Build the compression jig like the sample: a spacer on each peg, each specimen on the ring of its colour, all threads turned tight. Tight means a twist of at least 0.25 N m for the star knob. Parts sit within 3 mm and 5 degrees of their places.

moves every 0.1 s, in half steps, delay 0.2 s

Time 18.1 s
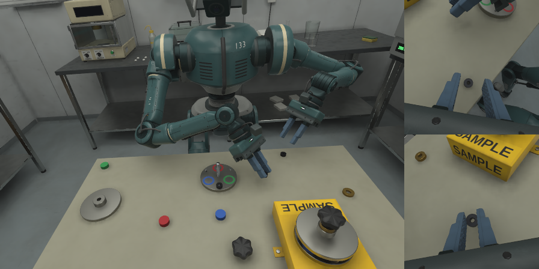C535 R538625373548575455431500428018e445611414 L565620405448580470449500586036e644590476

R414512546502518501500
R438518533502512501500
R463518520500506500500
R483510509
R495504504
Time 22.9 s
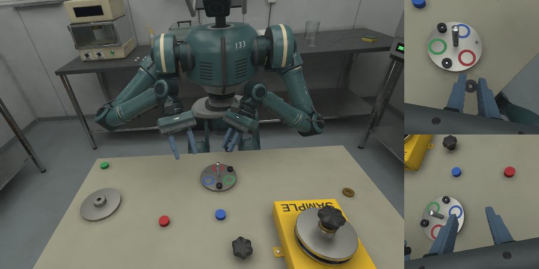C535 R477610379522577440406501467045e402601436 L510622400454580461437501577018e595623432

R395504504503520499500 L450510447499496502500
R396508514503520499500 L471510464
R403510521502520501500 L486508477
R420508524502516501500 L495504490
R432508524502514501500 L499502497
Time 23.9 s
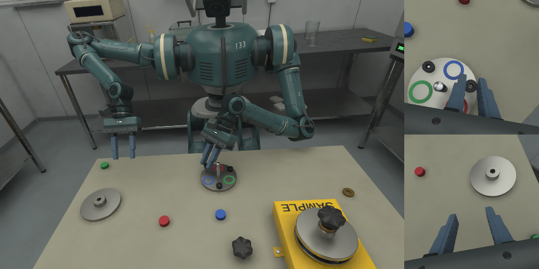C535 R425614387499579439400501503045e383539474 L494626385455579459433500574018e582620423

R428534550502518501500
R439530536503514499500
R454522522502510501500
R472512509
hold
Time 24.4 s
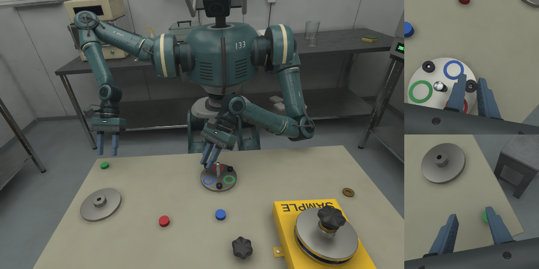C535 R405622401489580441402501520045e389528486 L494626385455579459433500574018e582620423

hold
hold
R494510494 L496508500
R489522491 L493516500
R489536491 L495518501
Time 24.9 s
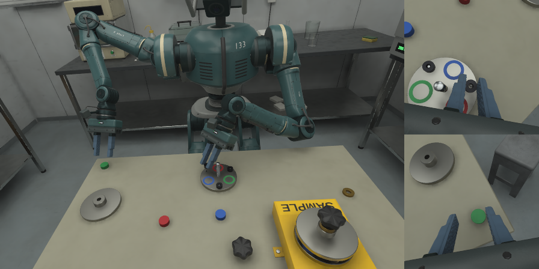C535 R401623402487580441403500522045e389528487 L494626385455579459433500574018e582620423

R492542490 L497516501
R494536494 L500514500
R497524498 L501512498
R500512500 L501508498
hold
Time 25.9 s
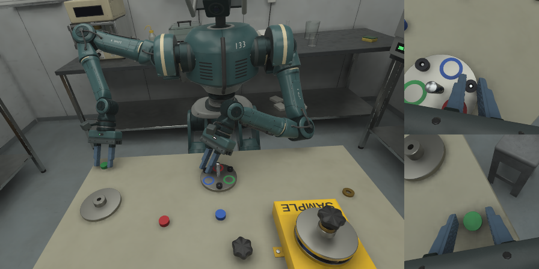C535 R398634400487580442403501522040e384538483 L492631385455579459433500574018e582621425

hold
hold
hold
R500500500500500500496
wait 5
Re499508506
Re498518515
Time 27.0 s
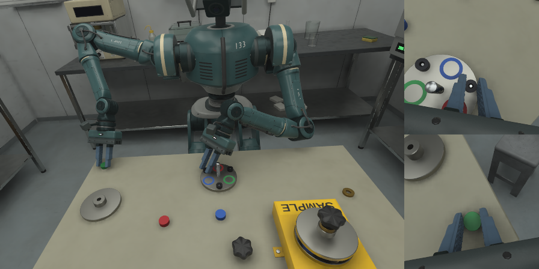C535 R398634400487580442403501522026e384538483 L492631385455579459433500574018e582621425

Re498522520
Re498524520
Re498520515
Re498518515 L500502500501498498511
R504490498
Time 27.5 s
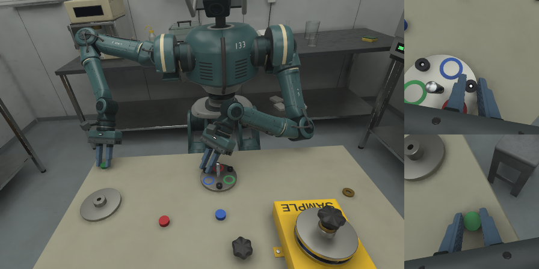C535 R398634400487580442403501522026e384543487 L492631385455579459433500574018e582621424

R509476496499498502500 L500500500500500500500
R524458496499494502500
R543438491500488500500
R558426486500482500500e508482510 L500492500
R570422481500478500500 L500478500
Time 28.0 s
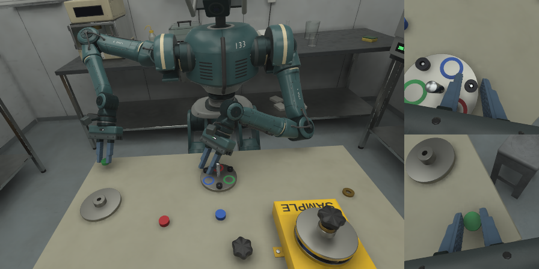C535 R402627399489580441402500519026e384543490 L493631385456580459433501574029e582621425

R573424476500476500500 L502456497
R573426467500472500500 L509436493
R578434463500470500500 L525430485e516458458
R587442464498470499500 L549434469499498502500e540454461
R594450468497470501500 L570450458
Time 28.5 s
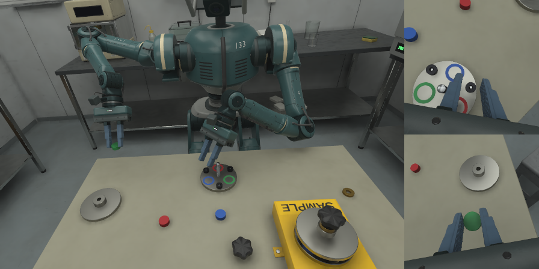C535 R422605392502580441400500496026e384541489 L494620384455580459433500574029e581618421

R602458475499468502500 L580466452499498502500
R606468482500468500500 L582478449499498502500
R608476488500470500500 L583486447500496500500
R609482489498468499500e531586374 L586494447
R611490490498468499500e549564376 L585500448499498502500
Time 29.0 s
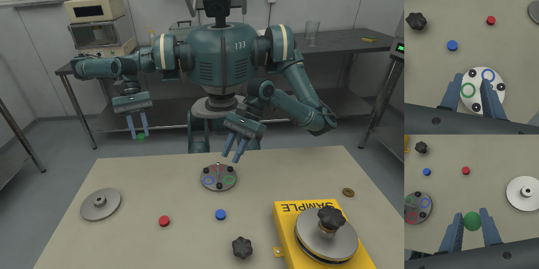C535 R450594385520580444406500466026e380562465 L514609372455579457431500572029e595609416

R611498485500468500500e560554380 L578506451
R610506480500466500500e570546391 L572514454499498502500
R607516478500468500500e572536408 L556518466
R604526479498470499500 L534520478498498499500
R599538478498470499500 L516514489
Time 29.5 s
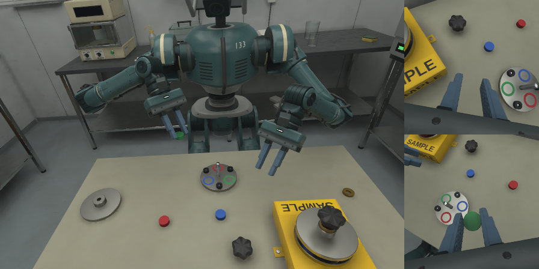C535 R481593381537580453421500439026e394580431 L536611358455578456430499571029e610606422

R591554480498472499500
R580570483500472500500
R567582486500474500500 L500500500
R551590489499478497500
R537592492499482497500
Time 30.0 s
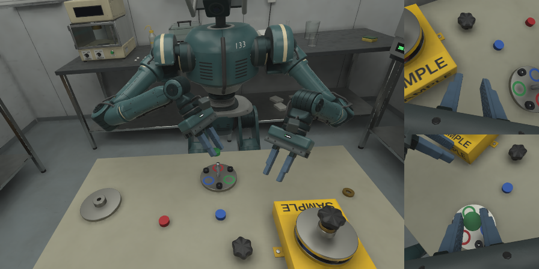C535 R506607376548580464441499419026e412590417 L539613356456578456429500571029e613606425

R524578496500488500500
R511552497500494500500
R503530499
hold
hold
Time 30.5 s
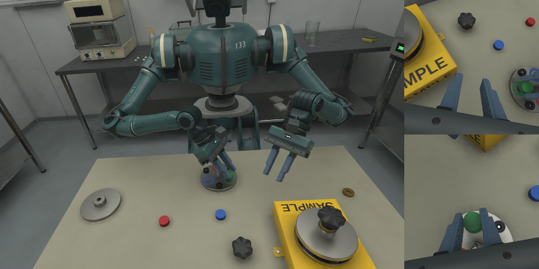C535 R514627374552580470451499413026e417600418 L539613356456578456429500571029e613606425

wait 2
R500502500
R500510500
R502518501
R500518500
R500512500
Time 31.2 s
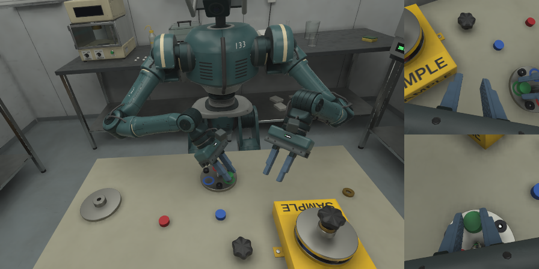C535 R514629374552580470451500413026e417601419 L539613356456578456429500571029e613606425

R500506500
hold
L500500500
hold
R500502500500500500512
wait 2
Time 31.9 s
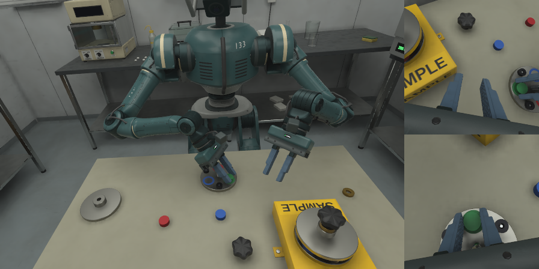C535 R514631374552580470451500413026e417602420 L539613356456578456429500571029e613606425

R500500500
R500498500
R500486500
R499474495
R494464480498508499500
R488462462498518499507
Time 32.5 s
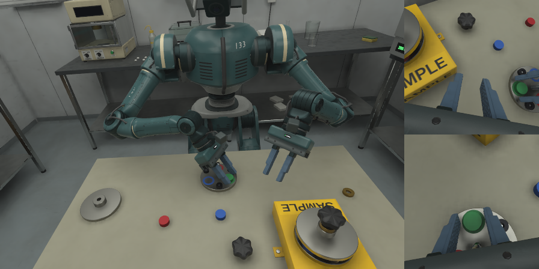C535 R514630374552580470451500413038e417602420 L539613356456578456429500571029e613606425

R484468453499526497500
R483480450498532496500
R482488452497534498500
R482492452497534498500
R482496452498534496500
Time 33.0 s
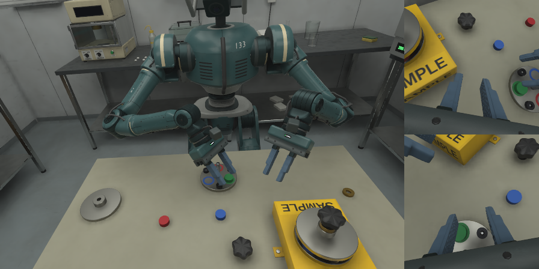C535 R511622365547578460436500423045e419599417 L539613356456578456429500571029e613606425

R482500452498534496500
R482506452497532498500
R485508456497528498500
R488508465497520498500
R492506474498512499500
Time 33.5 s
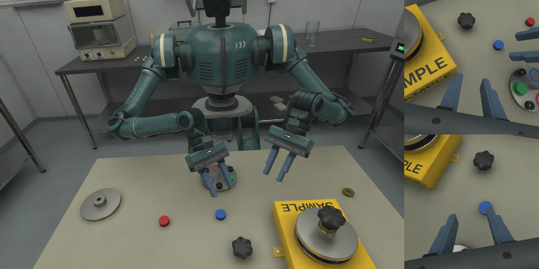C535 R505621351533576445415500448045e423601415 L539613356456578456429500571029e613606425

R495504485
hold
hold
hold
R501510494
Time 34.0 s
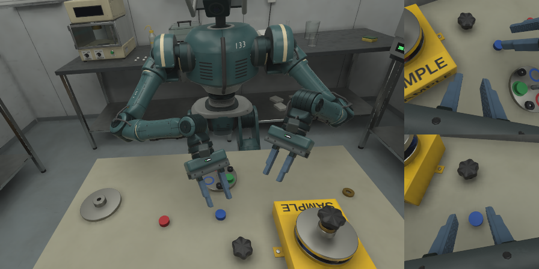C535 R503623345528576441410500457045e425601414 L539613356456578456429500571029e613606425

R503524488500502500500
R503540490
R502548492
R500540496
R501526498e497504505
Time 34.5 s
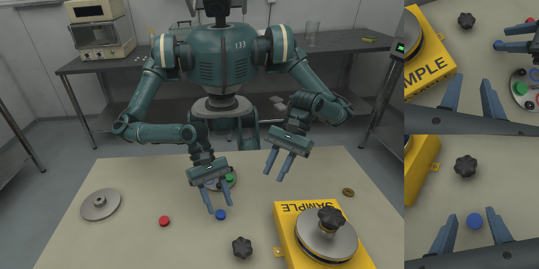C535 R504629343527576441409500458045e426603415 L539613356456578456429500571029e613606425

R502512501
hold
hold
R500500500500500500479
hold
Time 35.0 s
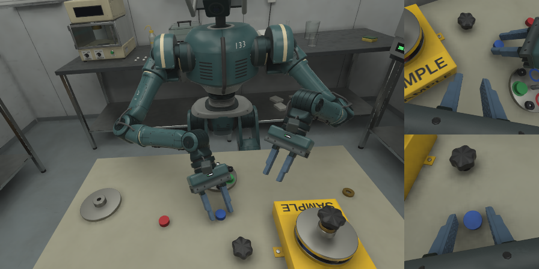C535 R504634343527575440409500458045e427605416 L539613356456578456429500571029e613606425

hold
hold
R500500500500500500493
hold
hold
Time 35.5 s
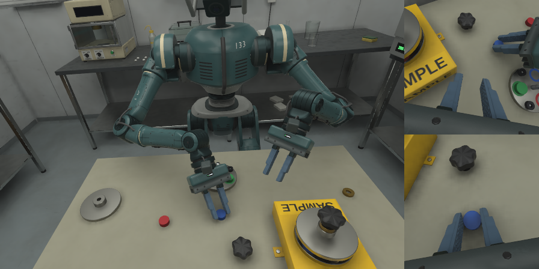C535 R504634343527575440409500458027e427605416 L539613356456578456429500571029e613606425

hold
R499486502
R499470506500498500507
R495462520500490500500
R493462535500480500500
R490468543500470500500
R492476544500466500500
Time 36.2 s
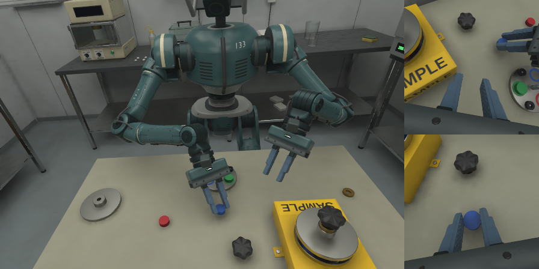C535 R503628346531575442412500453026e422602416 L539613356456578456429500571029e613606425

R491484541500464500500
R491490541500464500500
R490496543502464501500
R492500544502464501500
R492502544500464500500
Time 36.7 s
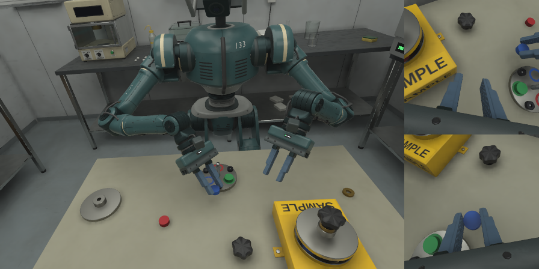C535 R501622358548575455432500427026e411597422 L539613356456578456429500571029e613606425

R491506546500464500500
R490510548502468501500
R489514545502472501500
R491520534500482500500
R496522523500492500500
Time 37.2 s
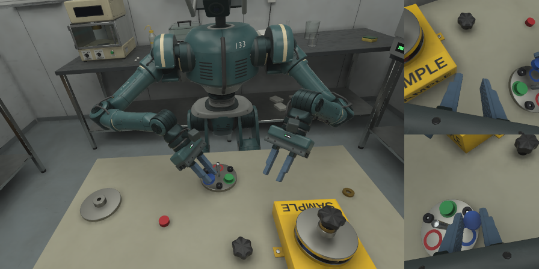C535 R499623369559575471457500410026e404594427 L539613356456578456429500571029e613606425

R498514511500496500500
hold
hold
R500500500
hold
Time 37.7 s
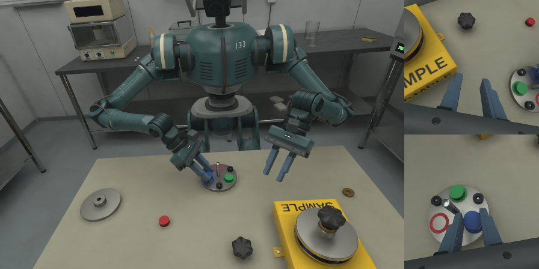C535 R497627375562575477466500406026e402595430 L539613356456578456429500571029e613606425

R500508500
R499518502
R499518502
R500512500
hold
R500502500
hold
